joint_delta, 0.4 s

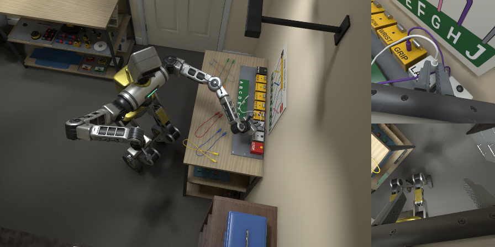R joints -7 126 31 108 -50 96 -148, 339 -318 335, 0 0 -100, 0 -100 0, 110. L joints 88 17 -118 46 -132 84 111, 654 363 101, 30 82 -49, 94 -35 0, 12. Torso joints 328. Base. Camera 836 -627 1634, -30 39 -87, 77 64 3

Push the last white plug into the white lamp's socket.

L512536496547494503510488 B500500500
